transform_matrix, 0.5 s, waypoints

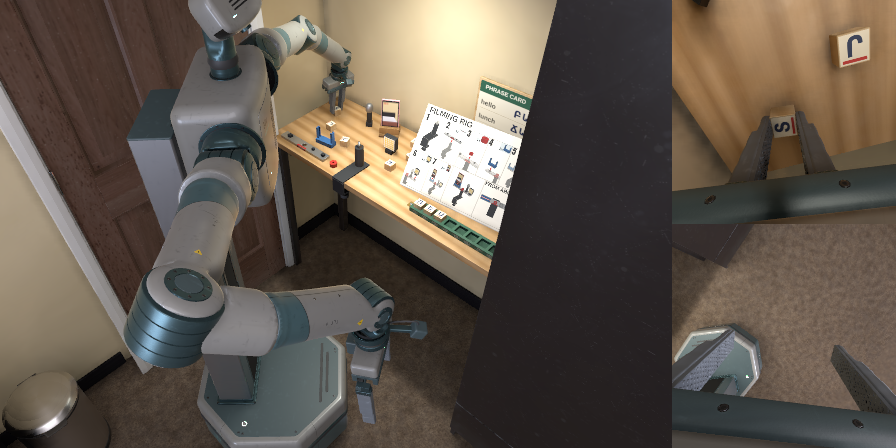R 357 -506 285, 8 -2 -100, -26 -96 0, 128. L 259 919 28, -10 14 -98, -82 -58 0, 31. Base. Camera 316 -1027 1249, -3 71 -70, 100 0 -4
right matrix: 0.962 -0.264 0.076 0.357 -0.263 -0.965 -0.018 -0.506 0.078 -0.002 -0.997 0.285; gripper: 0.128
left matrix: 0.569 -0.816 -0.099 0.259 -0.804 -0.578 0.141 0.919 -0.173 -0.001 -0.985 0.028; gripper: 0.031
base: 0.000 0.000 0.000

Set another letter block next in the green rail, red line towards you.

right matrix: 0.962 -0.264 0.076 0.356 -0.263 -0.965 -0.017 -0.506 0.078 -0.004 -0.997 0.285
left matrix: 0.569 -0.816 -0.096 0.260 -0.804 -0.577 0.140 0.916 -0.170 -0.003 -0.985 0.070; gripper: 0.000
